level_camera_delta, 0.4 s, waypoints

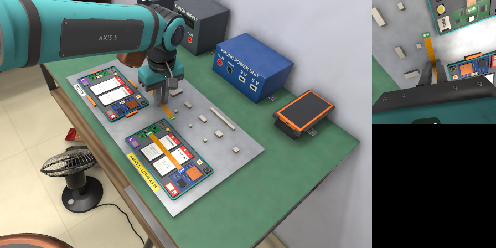R -27 541 554, 0 100 0, -84 0 -54, 12. Camera 561, 6 75 66, 100 -8 0

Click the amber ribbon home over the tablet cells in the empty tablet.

R500486500500499500498
